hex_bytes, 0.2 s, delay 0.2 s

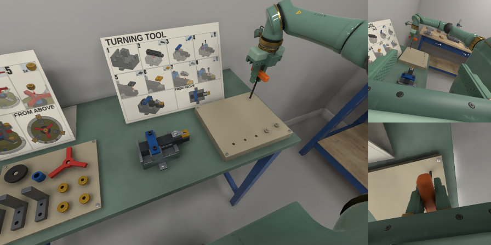R 272 390 546, -1 100 0, 93 1 36, 17. L -334 127 152, 91 7 41, 41 -12 -90, 110. Base. Head -21 50. Camera 482, 0 76 64, 100 0 0

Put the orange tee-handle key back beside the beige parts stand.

80C804823800800800FFF800800800800800800000800800800800800
